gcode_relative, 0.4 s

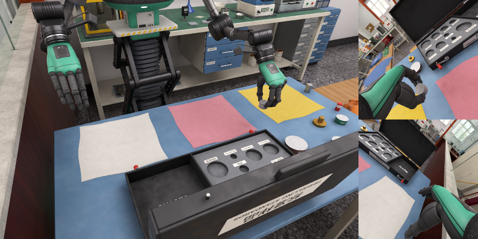R 409 -347 204, 0 1 -100, 100 0 0, 96, tips 15 -12 123, 21 106 124, 4 106 125, -13 107 122, -28 104 102. L 563 234 96, 1 0 -100, -100 6 -1, 25, tips 15 -27 124, 24 -67 125, 7 -66 125, -10 -43 56, -22 -42 51. Base. Camera 1039 -358 546, -70 37 -61, 46 89 1

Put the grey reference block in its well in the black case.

T2 G91 G1 X0.2 Y-0.3 Z10.2 A0.0 B0.0 C0.0 S9.9
